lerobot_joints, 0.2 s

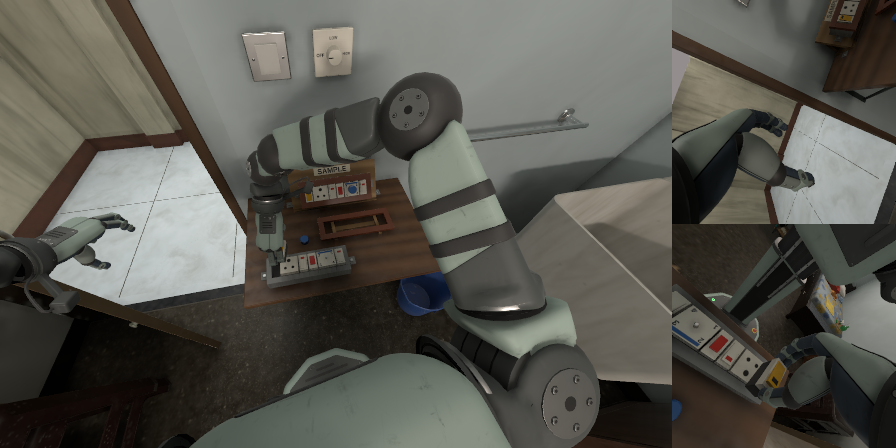R joints 125 0 47 86 23 -65 -148, 417 21 956, 13 4 -99, -95 30 -11, 40, tips 13 10 104, 20 62 105, 6 62 105, -9 36 47. L joints 169 23 -29 126 -28 1 -63, 478 323 1041, 32 7 -94, -83 49 -25, 66, tips 12 0 104, 19 -79 105, 5 -79 105, -9 -34 55. Torso joints 708. Base. Head -19 54. Camera 122 -21 1432, 55 -19 -81, -32 -95 0
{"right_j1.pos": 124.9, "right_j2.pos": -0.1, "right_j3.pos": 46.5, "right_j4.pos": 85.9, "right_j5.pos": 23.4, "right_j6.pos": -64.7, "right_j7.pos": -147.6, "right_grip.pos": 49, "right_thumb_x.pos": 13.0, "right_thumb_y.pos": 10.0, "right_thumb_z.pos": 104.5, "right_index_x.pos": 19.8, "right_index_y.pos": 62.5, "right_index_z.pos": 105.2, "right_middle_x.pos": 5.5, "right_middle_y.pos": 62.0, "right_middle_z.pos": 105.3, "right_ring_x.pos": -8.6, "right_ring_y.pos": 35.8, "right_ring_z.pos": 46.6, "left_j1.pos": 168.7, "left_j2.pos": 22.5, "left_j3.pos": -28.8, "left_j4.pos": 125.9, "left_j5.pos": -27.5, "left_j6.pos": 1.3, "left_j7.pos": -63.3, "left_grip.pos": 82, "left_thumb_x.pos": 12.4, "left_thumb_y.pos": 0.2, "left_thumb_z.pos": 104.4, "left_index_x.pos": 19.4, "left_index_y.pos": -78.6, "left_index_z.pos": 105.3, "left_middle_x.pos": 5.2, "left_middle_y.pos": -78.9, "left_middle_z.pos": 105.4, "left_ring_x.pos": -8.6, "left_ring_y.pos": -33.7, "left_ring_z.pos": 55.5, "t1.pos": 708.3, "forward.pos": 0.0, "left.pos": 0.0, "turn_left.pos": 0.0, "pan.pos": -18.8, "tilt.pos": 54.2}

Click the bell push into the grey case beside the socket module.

{"right_j1.pos": 121.2, "right_j2.pos": -9.0, "right_j3.pos": 43.5, "right_j4.pos": 74.3, "right_j5.pos": 20.9, "right_j6.pos": -78.6, "right_j7.pos": -151.9, "right_grip.pos": 31, "right_thumb_x.pos": 14.9, "right_thumb_y.pos": 31.0, "right_thumb_z.pos": 101.5, "right_index_x.pos": 18.7, "right_index_y.pos": 52.2, "right_index_z.pos": 103.3, "right_middle_x.pos": 5.2, "right_middle_y.pos": 50.5, "right_middle_z.pos": 102.1, "right_ring_x.pos": -8.6, "right_ring_y.pos": 35.8, "right_ring_z.pos": 46.5, "left_j1.pos": 168.8, "left_j2.pos": 22.4, "left_j3.pos": -28.8, "left_j4.pos": 126.0, "left_j5.pos": -27.5, "left_j6.pos": 1.4, "left_j7.pos": -63.3, "left_grip.pos": 82, "left_thumb_x.pos": 12.6, "left_thumb_y.pos": 0.5, "left_thumb_z.pos": 104.3, "left_index_x.pos": 19.4, "left_index_y.pos": -78.4, "left_index_z.pos": 105.4, "left_middle_x.pos": 5.0, "left_middle_y.pos": -79.1, "left_middle_z.pos": 105.4, "left_ring_x.pos": -8.5, "left_ring_y.pos": -33.7, "left_ring_z.pos": 55.6, "t1.pos": 708.3, "forward.pos": -0.1, "left.pos": 0.0, "turn_left.pos": 0.0, "pan.pos": -18.7, "tilt.pos": 54.2}
